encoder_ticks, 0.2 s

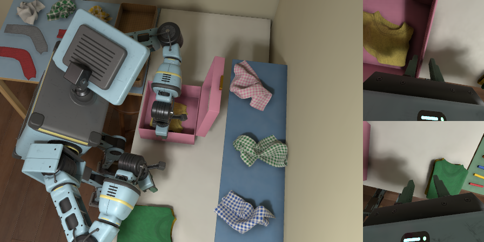R joints 136 60 -90 139 90 -90 50, 395 -227 970, 26 0 -97, 48 -86 13, 49. L joints 132 18 -103 115 96 -77 94, 402 29 883, 1 0 -100, -1 -100 0, 30. Torso joints 367. Base. Camera 578 -639 2399, -7 43 -90, 99 13 -1
3590,2726,1019,3632,3074,1027,2611,49,3549,2258,872,3351,3138,1171,3113,30,367,0,0,2048

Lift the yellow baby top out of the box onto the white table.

3590,2726,1019,3632,3074,1027,2611,49,3565,2262,892,3351,3163,1153,3107,30,367,0,0,2048
